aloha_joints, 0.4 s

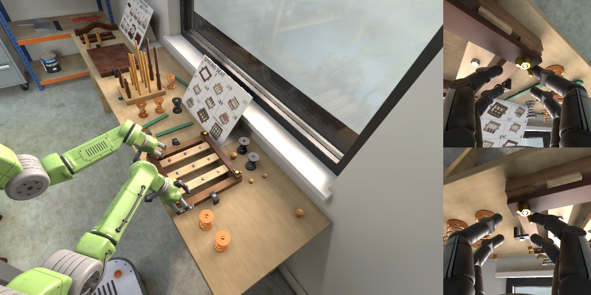R joints -42 2 20 67 129 87 126, 502 42 78, 48 -13 -87, 26 96 0, 41, tips 18 -29 147, 18 29 146, -18 29 146, -18 -29 147. L joints 10 -10 16 86 144 78 97, 505 333 78, 40 29 -87, -59 81 0, 41, tips 19 28 146, 18 -29 147, -18 -29 147, -18 29 147. Torso joints 823. Base. Camera 307 -368 911, 42 51 -75, 83 -54 9
[0.183, -0.179, 0.285, 1.507, 2.516, 1.358, 1.686, 0.32, 0.019, 0.028, 0.146, 0.018, -0.029, 0.147, -0.018, -0.029, 0.147, -0.018, 0.029, 0.147, -0.730, 0.035, 0.343, 1.174, 2.249, 1.526, 2.191, 0.33, 0.018, -0.029, 0.147, 0.018, 0.029, 0.146, -0.018, 0.029, 0.146, -0.018, -0.029, 0.147, 0.823, 0.000, 0.000, 0.000]

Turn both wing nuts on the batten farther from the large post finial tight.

[0.168, -0.173, 0.313, 1.522, 2.490, 1.418, 1.667, 0.35, 0.019, 0.031, 0.147, 0.018, -0.029, 0.147, -0.018, -0.029, 0.147, -0.018, 0.030, 0.147, -0.709, -0.008, 0.384, 1.230, 2.238, 1.574, 2.132, 0.34, 0.018, -0.029, 0.147, 0.018, 0.030, 0.147, -0.018, 0.029, 0.146, -0.018, -0.029, 0.147, 0.823, 0.000, 0.000, 0.000]
